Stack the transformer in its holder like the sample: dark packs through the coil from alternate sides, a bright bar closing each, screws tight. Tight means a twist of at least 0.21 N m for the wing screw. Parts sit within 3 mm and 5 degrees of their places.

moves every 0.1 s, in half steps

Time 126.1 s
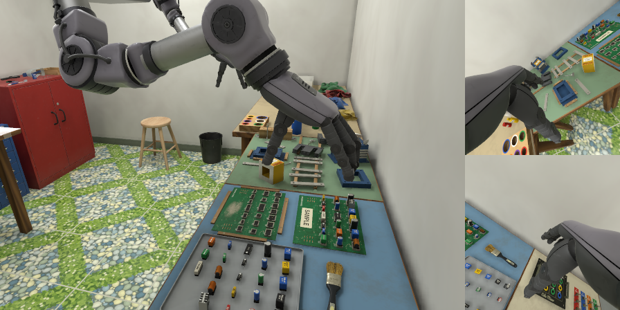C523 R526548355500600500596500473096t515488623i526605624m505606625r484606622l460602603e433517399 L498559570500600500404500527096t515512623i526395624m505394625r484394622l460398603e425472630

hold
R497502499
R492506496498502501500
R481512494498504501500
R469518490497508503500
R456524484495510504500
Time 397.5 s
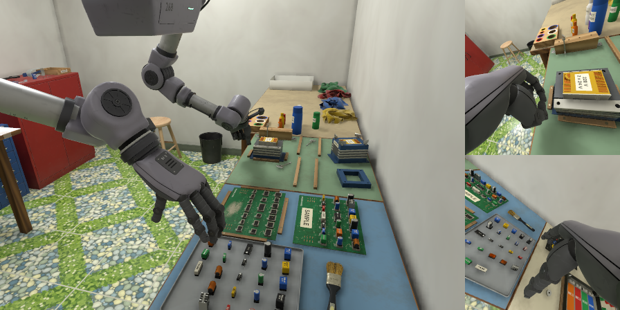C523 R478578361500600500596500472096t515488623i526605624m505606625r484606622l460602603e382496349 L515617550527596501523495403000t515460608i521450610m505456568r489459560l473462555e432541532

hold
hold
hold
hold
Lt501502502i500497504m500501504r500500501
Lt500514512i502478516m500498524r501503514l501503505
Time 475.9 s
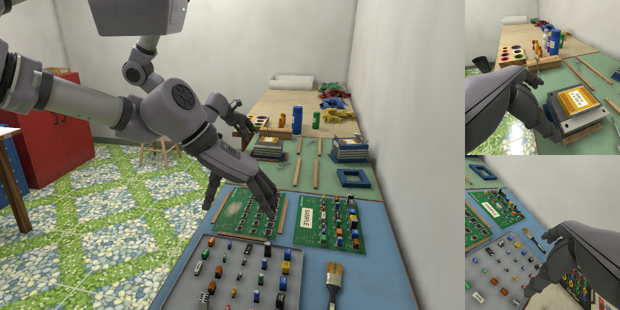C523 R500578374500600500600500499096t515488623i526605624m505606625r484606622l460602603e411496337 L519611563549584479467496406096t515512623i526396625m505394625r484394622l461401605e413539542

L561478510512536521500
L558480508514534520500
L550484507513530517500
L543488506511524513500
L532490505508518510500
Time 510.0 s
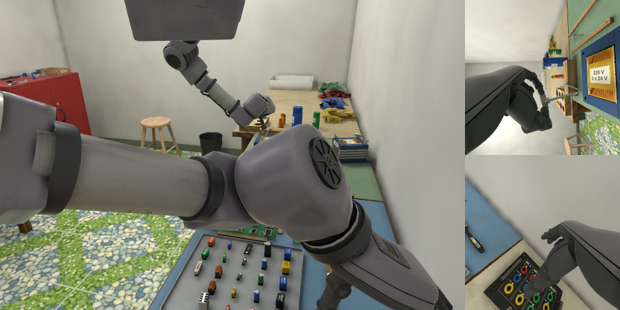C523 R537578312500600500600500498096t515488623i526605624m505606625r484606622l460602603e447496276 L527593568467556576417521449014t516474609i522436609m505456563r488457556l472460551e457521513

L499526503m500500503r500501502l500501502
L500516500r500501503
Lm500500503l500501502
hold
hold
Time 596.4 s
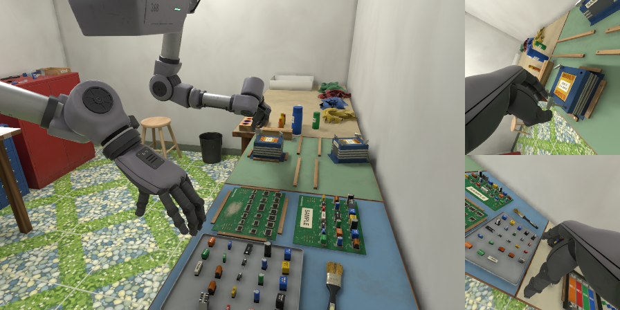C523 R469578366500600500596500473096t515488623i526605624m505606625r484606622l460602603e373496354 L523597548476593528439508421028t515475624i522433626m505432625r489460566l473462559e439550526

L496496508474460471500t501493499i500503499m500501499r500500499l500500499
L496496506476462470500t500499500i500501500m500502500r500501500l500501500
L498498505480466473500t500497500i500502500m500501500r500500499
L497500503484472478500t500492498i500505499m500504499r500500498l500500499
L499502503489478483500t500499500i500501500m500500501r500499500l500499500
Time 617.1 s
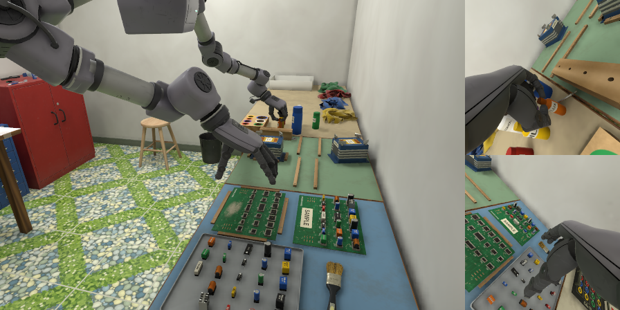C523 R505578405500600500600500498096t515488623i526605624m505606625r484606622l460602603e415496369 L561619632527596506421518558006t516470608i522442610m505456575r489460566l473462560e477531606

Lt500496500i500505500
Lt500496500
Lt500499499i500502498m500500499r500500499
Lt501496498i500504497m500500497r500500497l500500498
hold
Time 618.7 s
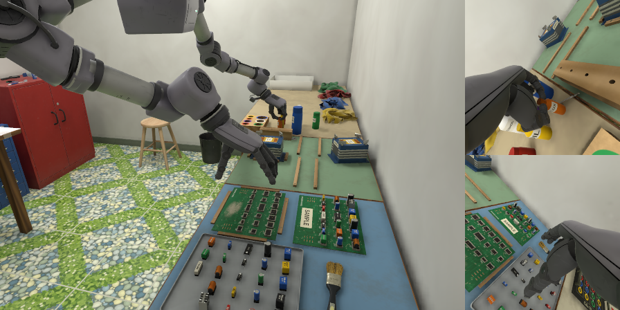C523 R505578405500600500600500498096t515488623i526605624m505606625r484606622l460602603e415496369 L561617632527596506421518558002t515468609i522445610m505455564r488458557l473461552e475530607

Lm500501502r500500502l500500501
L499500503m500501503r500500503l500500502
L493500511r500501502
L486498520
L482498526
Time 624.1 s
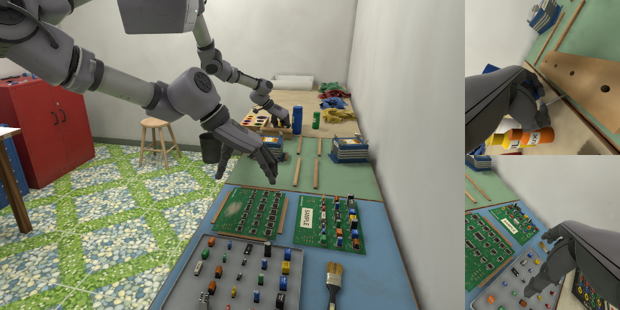C523 R505578405500600500600500498096t515488623i526605624m505606625r484606622l460602603e415496369 L563628628524595521416509553007t516470608i522438609m505457574r489460566l473462559e477538597

L500512500
L501522502
L501524502
L500520500
L500512500
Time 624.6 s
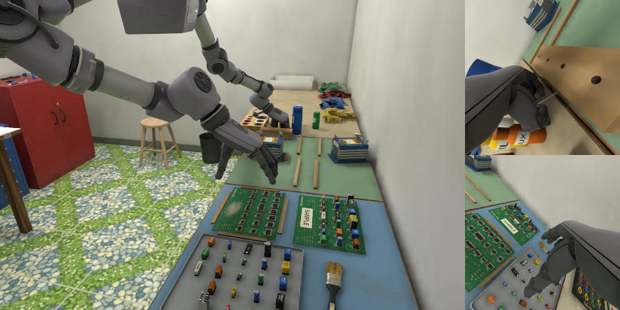C523 R505578405500600500600500498096t515488623i526605624m505606625r484606622l460602603e415496369 L563633628524595521416510553007t516469608i522438609m505457574r489460566l473462559e483538595

hold
hold
Lt500500501i500501500
Lt500496501i500504501
hold
L499502498i500505500
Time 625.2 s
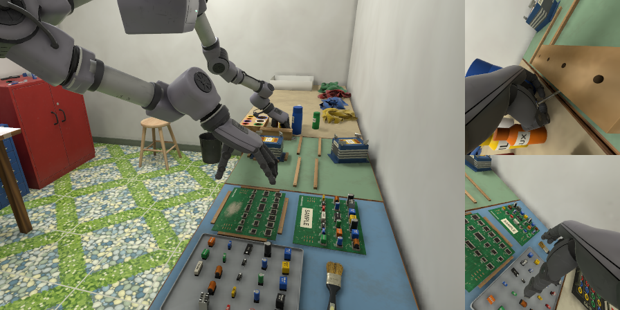C523 R505578405500600500600500498096t515488623i526605624m505606625r484606622l460602603e415496369 L564633628524595521416509553002t515466608i522441610m505457574r489460566l473462559e484537595

Lt500497500i500505500
Li500505500
Lt500497500i499505500
Lt500497500i499505500
Lt500496500
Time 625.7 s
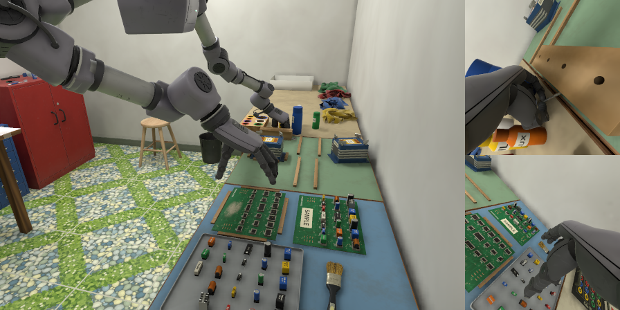C523 R505578405500600500600500498096t515488623i526605624m505606625r484606622l460602603e415496369 L564633628524595520416510553000t515463608i521448609m505457574r489460566l473462559e484537595

L496502499500502500500t500496500i500501500
Lt501498499i500502499
L496502501500500500500t501496497i499505497m500500497r500500497l500500498
Lt501494496i499508495
Lm500500497r500500497l500500497
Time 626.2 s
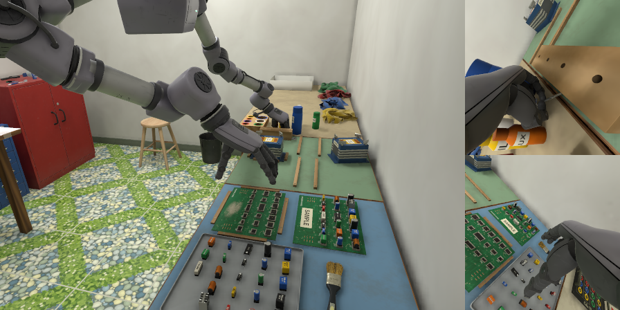C523 R505578405500600500600500498096t515488623i526605624m505606625r484606622l460602603e415496369 L564633628524595520416510553000t515461607i521449609m505456571r489460563l473462558e484537595

Lt501497499i500504498m500500497r500500497
Lm500500497l500500498
Lt502498500i500503499m500500497r500500497l500500498
Lm500500497r500499497l500500498
L498490501t501498499r500499498l500499498
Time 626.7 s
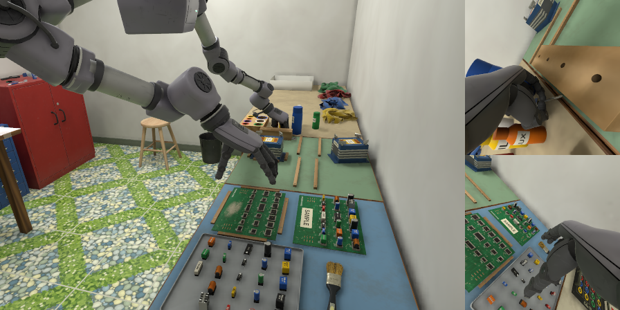C523 R505578405500600500600500498096t515488623i526605624m505606625r484606622l460602603e415496369 L564633628524595520416510553000t515461608i521449609m505456567r488459559l473462554e484537596

L500480500r500499499
L500474500t501497499i500504498
L502478499
L500488500m500499499r500499500
L500496500l500499499
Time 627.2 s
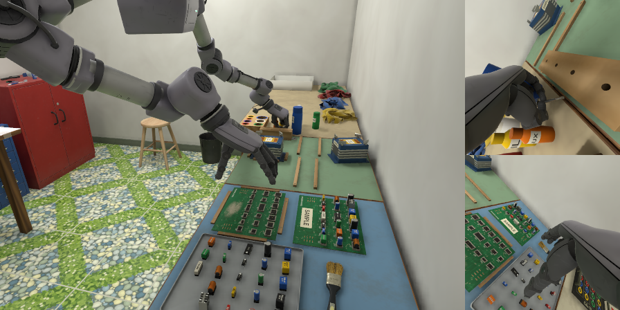C523 R505578405500600500600500498096t515488623i526605624m505606625r484606622l460602603e415496369 L563628628524595520416510553000t515461608i521449610m505456566r488458558l473461553e477538597

hold
hold
L500484500
L500464500
L500450500
L500444500
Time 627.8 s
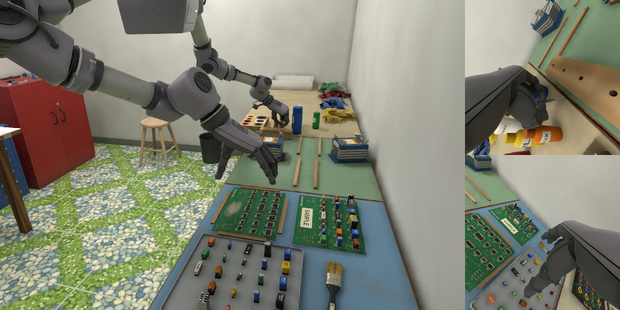C523 R505578405500600500600500498096t515488623i526605624m505606625r484606622l460602603e415496369 L563622628524595520416510553000t515461608i521449610m505455565r488458558l472460553e471537600

L500442500
L499442498i500504497r500500499
L490444495500506500500
L475448490500512500500
L448464479500526500500
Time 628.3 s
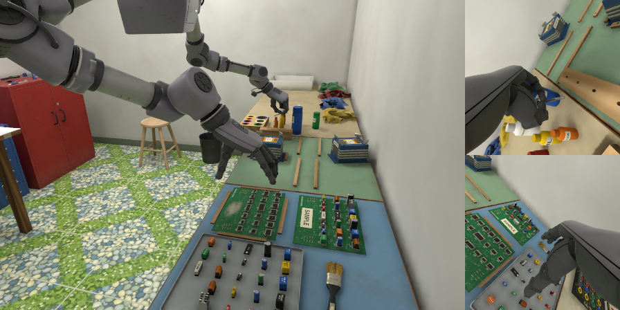C523 R505578405500600500600500498096t515488623i526605624m505606625r484606622l460602603e415496369 L561606627525595520418509557000t515461608i521449609m505455565r488458558l472460553e460529609

L424484468498540501500r500500501
L414496463498546501500m500500501l500501501
L417500464498546501500i500505497r500501502
L427506469498540501500m500501502
L442510474498532501500l500500501
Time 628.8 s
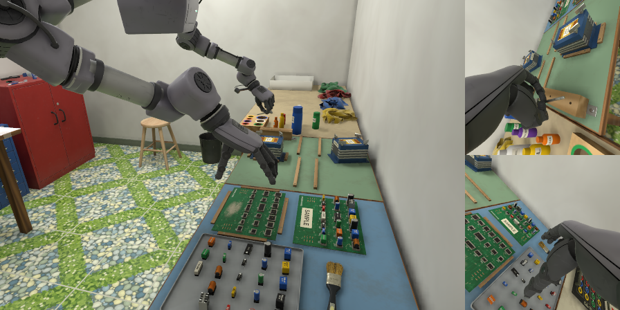C523 R505578405500600500600500499096t515488623i526605624m505606625r484606622l460602603e415496368 L540604618530595509445509583000t515461608i521449610m505456566r488459559l473461553e450513622

L460514483498522501500r500500501
L476516492498512501500m500500501l500500501
L490510495
hold
Lm500500499r500500499l500500499
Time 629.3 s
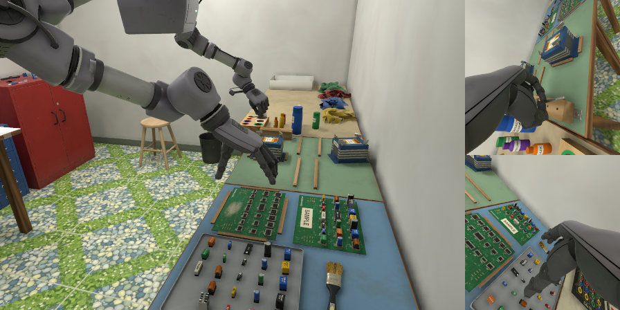C523 R505578405500600500600500498096t515488623i526605624m505606625r484606622l460602603e415496369 L534607615530595505455510589000t515461608i521450610m505456568r488459560l473461555e449512622

Lm500500498r500499498
Ll500499498 B500500499
Lm500499498 B505500490
B514500473
B524501456
B530501445
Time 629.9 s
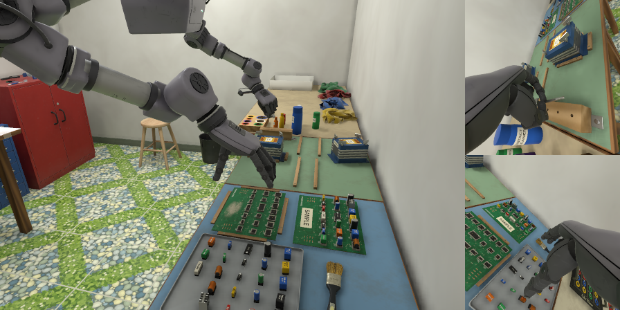C523 R503578401500600500600500491096t515488623i526605624m505606625r484606622l460602603e412496372 L548607608531595503461510592000t515461608i521450610m505455565r488458558l472460553e463512621

B533501440
B531501443
B525501453
B516500470
Li500505496r500500499
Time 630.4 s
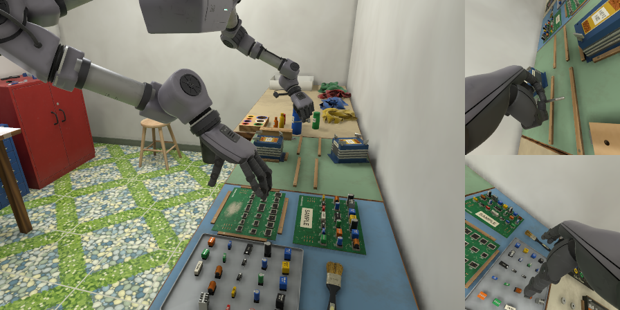C523 R501578392500600500596500473096t515488623i526605624m505606625r484606622l460602603e405496381 L583607588531595497479510597000t515461608i521450610m505455565r488458558l472460552e502512616

Lt501497500
hold
hold
L502500499
hold
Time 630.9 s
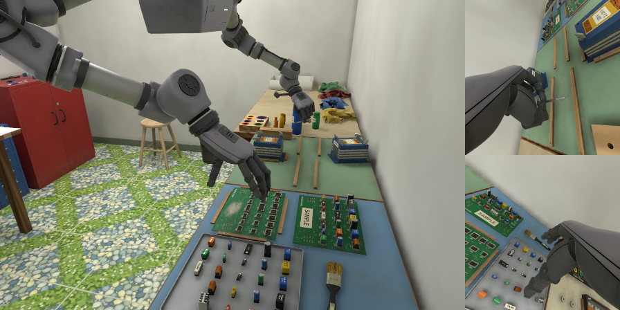C523 R500578392500600500596500473096t515488623i526605624m505606625r484606622l460602603e404496380 L582607588531595497479510597000t515461608i521449609m505455565r488458557l472460552e502512616

hold
hold
L487502498500506500500
L471508498500512500500
L454518498500520500500
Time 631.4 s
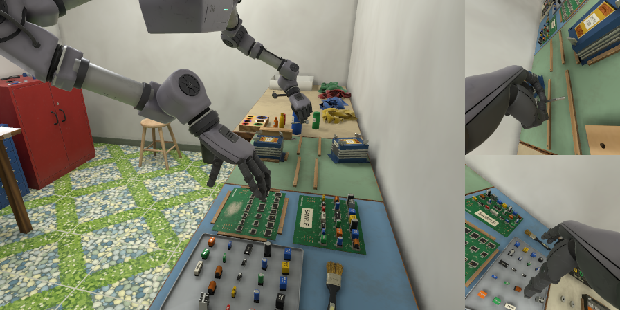C523 R500578392500600500596500473096t515488623i526605624m505606625r484606622l460602603e404496380 L578608587530595495485510598000t515461608i521449609m505455565r488458557l472460552e501512617

L444530497500528500500
L431542498500536500500
L424548496500540500500
L423552494501540502500t501497499
L428554494501538502500m500500501r500500501
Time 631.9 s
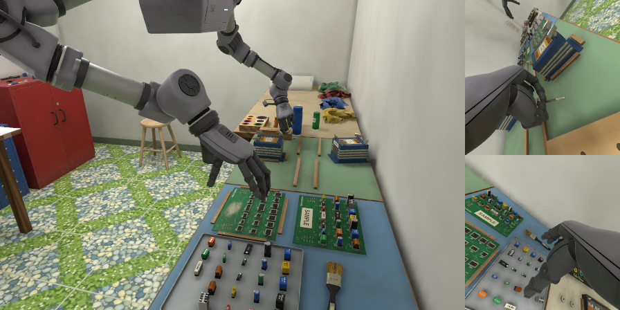C523 R500578392500600500596500473096t515488623i526605624m505606625r484606622l460602603e404496380 L558621586527595485520509598000t515461608i521449609m505455565r488458557l472460552e496519612

L443552495499528503500m500501501l500501501
L459546498501520502500m500501502r500501502
L477538500l500501502
L492528501500504500500r500501502
L500522500r500500501
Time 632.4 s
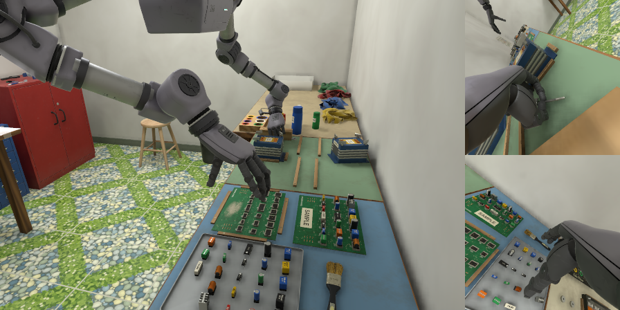C523 R500578392500600500596500473096t515488623i526605624m505606625r484606622l460602603e404496380 L550631586525595481532510594000t515461608i521449609m505456567r488459560l473461554e495528604

L502518499r500500499l500500499
L500510500m500500499l500499499
Lr500499498
L501500502m500499498l500499499
hold
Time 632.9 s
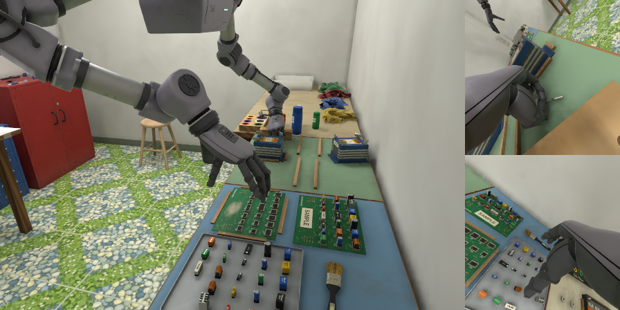C523 R500578392500600500596500473096t515488623i526605624m505606625r484606622l460602603e404496380 L550633586525595482532510594000t515461608i521449609m505456565r488458558l472460553e496530602

Lt501498499i500504497
Lt500499500i500501499m500501501
Lt500501500i500499500l500500501
hold
Lt500501500i500499500
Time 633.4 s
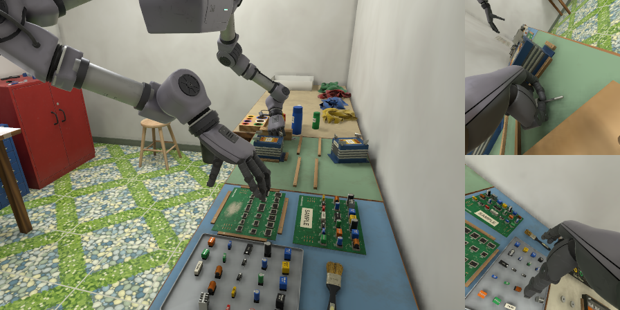C523 R500578392500600500596500473096t515488623i526605624m505606625r484606622l460602603e404496380 L550633586525595482532510594000t514462608i521448610m505456566r488458558l472460554e496530602

Lt500501500i500499500
Lt500504500i500496500
Lt501508500i501491500m500500502r500501503l500501501
Lt501511501i501489500m500500505r500501505l500502503
Lt501510500i501489500m500500506r500501505l500501504
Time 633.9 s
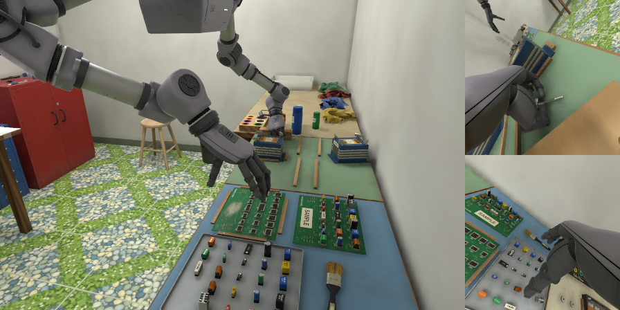C523 R500578392500600500596500473096t515488623i526605624m505606625r484606622l460602603e404496380 L550633586525595482532510594006t515469608i522440609m505457568r488459561l473461555e496530602

Lt500506501m500500505r500501505l500501504
Lt500503500m500500503
Lt500502500m500500502
L500492500l500500501
L500482500r500500501
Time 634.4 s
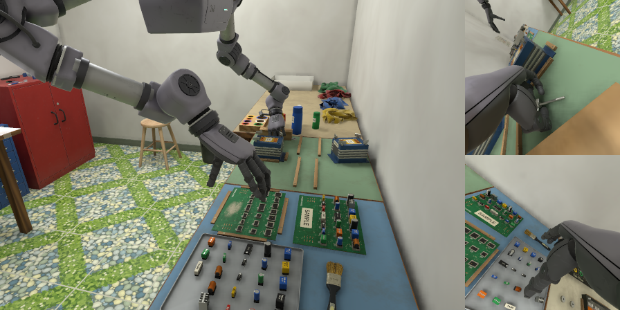C523 R500578392500600500596500473096t515488623i526605624m505606625r484606622l460602603e404496380 L551632586525595482532510594015t515475608i523433609m505457574r489460565l473462559e496530603

L500480500t500499500
L499486498t500498500
L499492498
hold
hold
hold
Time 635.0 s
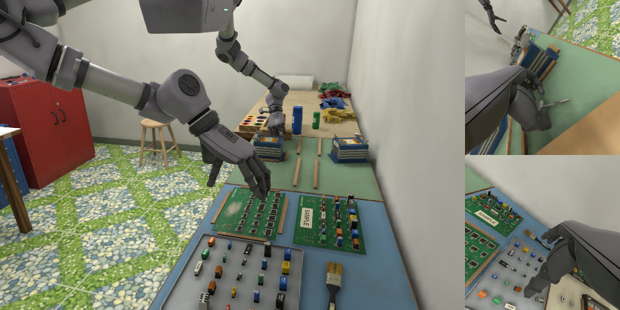C523 R500578392500600500596500473096t515488623i526605624m505606625r484606622l460602603e404496380 L550629586525595482532510594014t515474608i523433609m505457574r489460566l473462559e495527606

L502496499504500505500t500504500i500496500
L504490499506502511500t500508501i501492500
L508488497510506516500
L509490495513508523500t500504500
L512494491518510532500
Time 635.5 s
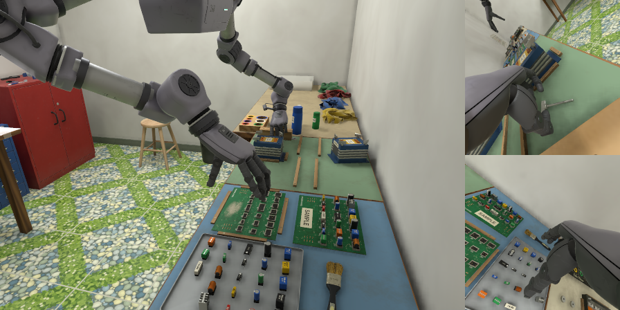C523 R500578392500600500596500473096t515488623i526605624m505606625r484606622l460602603e404496380 L551627586515598487534507594024t515481609i523426610m505457574r489460566l473462559e497528604

L514496491524512536500
L516498490527512539500
L516498490530514540500
L514500491529514538500
L511502490528512535500
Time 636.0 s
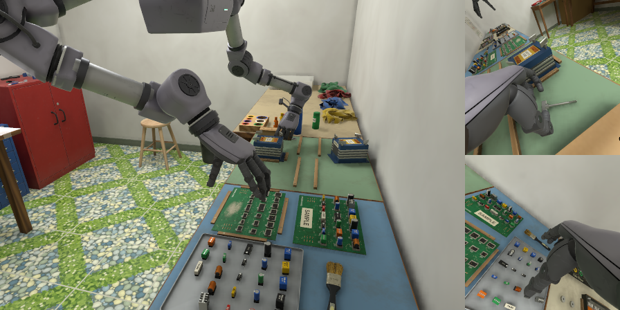C523 R500578392500600500596500473096t515488623i526605624m505606625r484606622l460602603e404496381 L554626584478597513545498589025t515481608i523425610m505457574r489460566l473462559e510541587

L509504490523510528500
L508506493518508521500
L505508496512504515500
L503508497508504510500
L501506497
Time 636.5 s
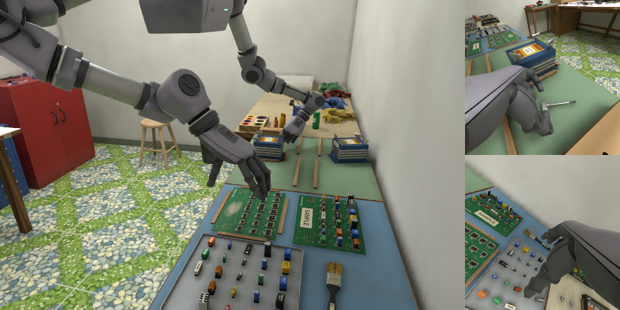C523 R500578392500600500596500473096t515488623i526605624m505606625r484606622l460602603e404496381 L555628583463588529551493586025t515481608i523425610m505457574r489460566l473462559e522545573

hold
hold
L499500503
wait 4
L499500503
hold
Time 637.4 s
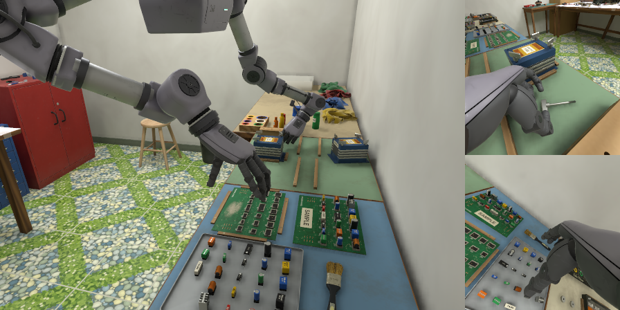C523 R500578392500600500596500473096t515488623i526605624m505606625r484606622l460602603e404496380 L555628583463588530551493585025t515481608i523425610m505457574r489460566l473462559e522545572

L500500500
hold
L499508498
L496522501
L498530501500498500500
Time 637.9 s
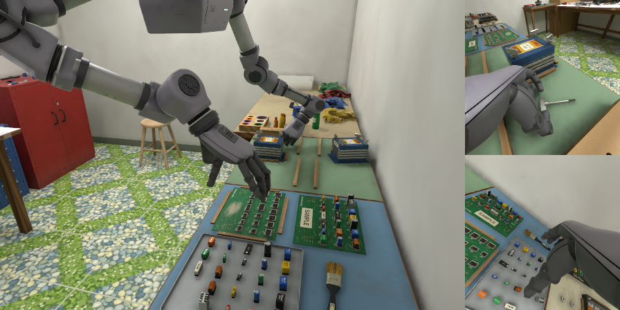C523 R500578392500600500596500473096t515488623i526605624m505606625r484606622l460602603e404496380 L554631583462588529551493586025t515481608i523425610m505457574r489460566l473462559e524545571

L500526500
L500518500
L499510498
hold
Lt500501501
hold
Lt500496501i500503501
Lt500494501i500504501
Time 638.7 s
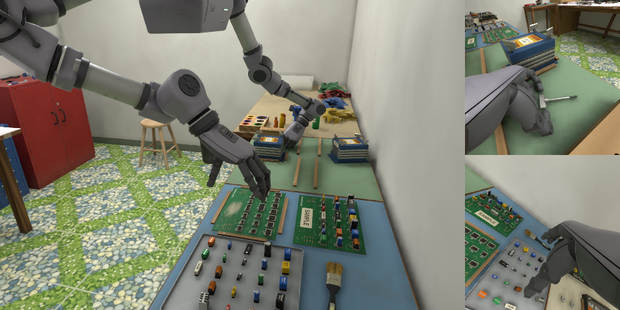C523 R500578392500600500596500473096t515488623i526605624m505606625r484606622l460602603e404496381 L554634583462588529551493586025t516481608i523425609m505457574r489460566l473462559e528544568

hold
Lt499496500i499505501
hold
Li500505500
hold
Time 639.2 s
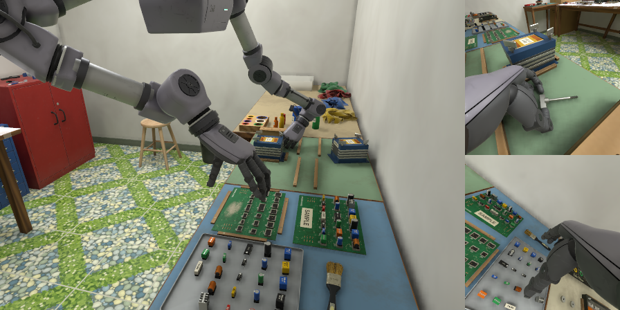C523 R500578392500600500596500473096t515488623i526605624m505606625r484606622l460602603e404496380 L554634583462588529551493586018t516477608i523430609m505457574r489460566l473462559e528544568

Lt499498500i499505500
Li500504501
Lt499498501i500504501
Lt499501500i500501500
Lt499498499i500502499m500500498r500500498l500500498
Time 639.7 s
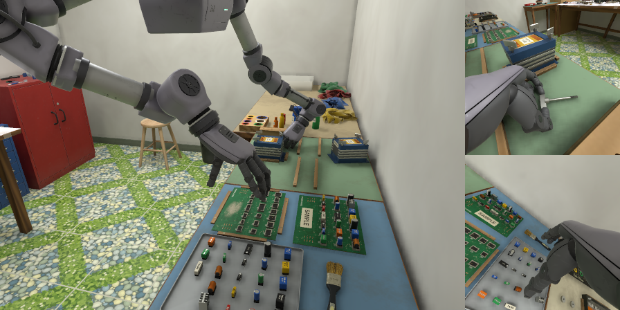C523 R500578392500600500596500473096t515488623i526605624m505606625r484606622l460602603e404496380 L554634583462588529551493586016t516476608i523434609m505457574r489460566l473462559e528544568

Lt500496499i500503498m500500497r500500497
Li500503499m500500497l500500497
Li500504499m500500497r500500497
Lt499496500m500500497r500500497l500500498
hold
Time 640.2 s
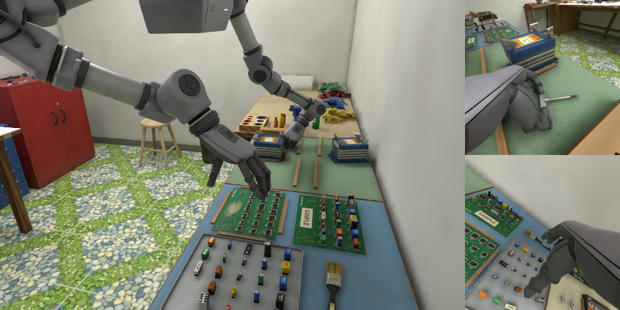C523 R500578392500600500596500473096t515488623i526605624m505606625r484606622l460602603e404496380 L555634583462588529551493586014t517475607i523434609m505457569r489460561l473462556e528544568

Li500505499m500500497r500500497l500500498
hold
L497496499m500500497r500499497l500499498
L497486499
L497478499i500503499m500500497r500499498l500499498
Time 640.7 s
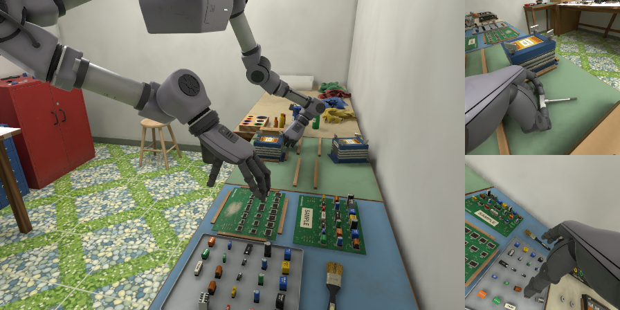C523 R500578392500600500596500473096t515488623i526605624m505606625r484606622l460602603e404496380 L554632583462588529551493586014t515475608i523435609m505457565r488459558l473461553e526544569

L500478500t501498499i500502500m500499499r500499499
L501484502i500501500m500499501r500500501l500499500
Lm500500502r500500502l500500501
Lm500500503r500500503l500500502
hold
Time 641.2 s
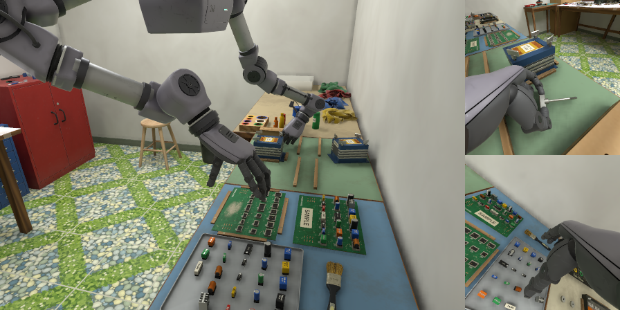C523 R500578392500600500596500473096t515488623i526605624m505606625r484606622l460602603e405496380 L554629583462588529551493586014t516474608i523435609m505456567r488458559l473461554e523545572

hold
L499492503506498500500
L498484505515496499500
L494482513525492497500
L494484517532488495500
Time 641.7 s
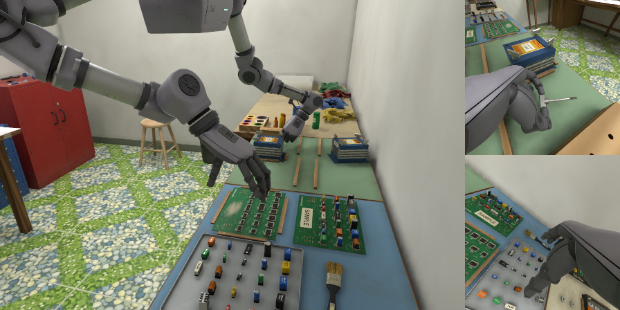C523 R500578392500600500596500473096t515488623i526605624m505606625r484606622l460602603e404496380 L554626586462584539546480586014t516474608i523435609m505456567r488458560l473461554e518545574

L493484522542484491500
L492482524548480487500
L490482525551478483500t501498499i500503499
L491482527552476479500t501497499m500500499r500500499
L494482525550476473500i500504499m500500498r500500498l500500499
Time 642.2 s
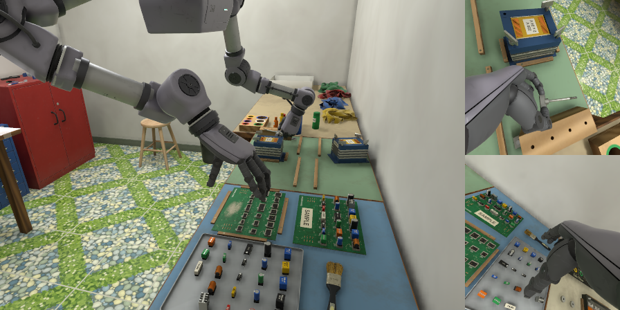C523 R500578392500600500596500473096t515488623i526605624m505606625r484606622l460602603e405496380 L552620594464565566522437574014t516474608i523435609m505456567r488458560l473461554e505547577

L496478525548476470500t501496499m500500497l500500498
L497476522546476464500i500504498r500499498l500499498
L501476519543478461500t501494498i500505498m500499498r500499498l500499498
L501472515537480457500m500499498
L503470509533482452500
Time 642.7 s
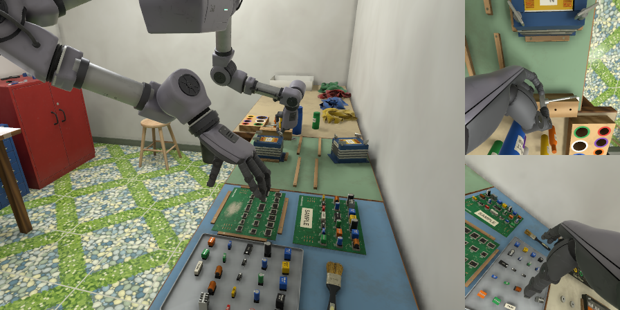C523 R500578392500600500596500473096t515488623i526605624m505606625r484606622l460602603e405496380 L552613599469549581479413544014t516474609i522436609m505455563r488457557l472460552e490547578

L505468507528482447500
L505464502522484443500
L507460495512488440500
L506458487503490439500
L506456481495492440500
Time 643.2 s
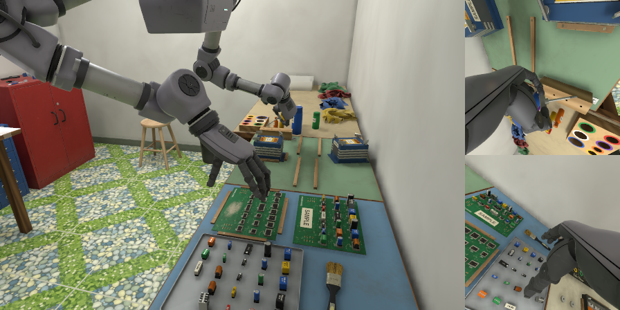C523 R500578392500600500596500473096t515488623i526605624m505606625r484606622l460602603e405496380 L554602598485553584430435529014t516474609i522436609m505455563r488457557l472460551e472542581

L506452475486496439500
L505450466479500442500
L503448461472502446500
L499450458464504454500
L497450456460506461500
